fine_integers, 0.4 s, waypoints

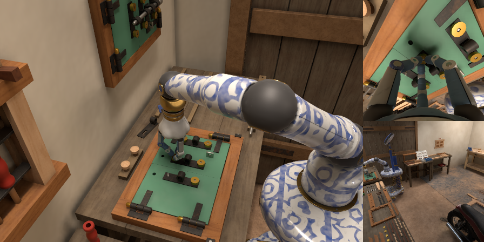R 509 1 864, 0 0 -100, -97 -25 0, 10, tips 0 -11 146, 11 6 147, -15 3 149. Base. Camera 273 645 1557, 24 -73 -64, -95 -30 -1
50934,98,86439,24845,-19207,-62,995,0,-1109,14648,1050,601,14691,-1549,279,14865,0,0,0

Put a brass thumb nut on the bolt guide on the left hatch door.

50929,85,86594,24834,-19205,-55,735,0,-1233,14638,1058,654,14672,-1129,646,14687,4,-8,-1
